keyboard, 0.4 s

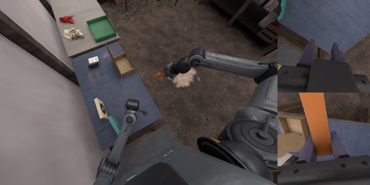R 198 633 392, -26 91 33, 57 42 -71, 34. L -36 751 118, 0 100 0, 58 0 82, 40. Base. Camera 999, 0 94 34, 100 0 0

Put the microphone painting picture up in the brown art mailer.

R> x34 B 15 -35 3.0
